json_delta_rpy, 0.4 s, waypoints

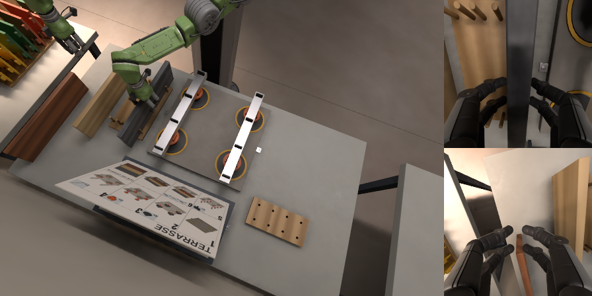R 449 -384 976, 0 0 -100, 17 98 0, 14, tips 18 -15 147, 18 15 147, -18 15 146, -18 -15 147. L 515 -51 879, 0 0 -100, -1 100 0, 37, tips 19 26 146, 18 -27 147, -18 -26 146, -18 26 146. Base. Camera 852 389 1691, -33 -8 -94, -38 92 6

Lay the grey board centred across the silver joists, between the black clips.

{"right": {"position": {"x": 0.3, "y": -0.1, "z": -0.3}, "thumb": {"thumb_x": 0.0, "thumb_y": 0.3, "thumb_z": -0.6}, "index": {"index_x": 0.0, "index_y": 0.0, "index_z": -0.5}, "middle": {"middle_x": 0.0, "middle_y": -0.7, "middle_z": -0.1}, "ring": {"ring_x": 0.0, "ring_y": -0.3, "ring_z": 0.1}}, "left": {"position": {"x": 0.5, "y": -0.2, "z": -0.2}, "rotation": {"roll": -0.1, "pitch": -0.2, "yaw": 0.0}, "grip": 0.25, "thumb": {"thumb_x": 0.0, "thumb_y": -3.0, "thumb_z": 0.0}, "index": {"index_x": 0.0, "index_y": 4.0, "index_z": 0.0}, "middle": {"middle_x": 0.0, "middle_y": 3.5, "middle_z": 0.0}, "ring": {"ring_x": 0.0, "ring_y": -3.5, "ring_z": 0.0}}, "base": {"forward": 0.1, "left": 0.2, "turn_left": 0.0}}
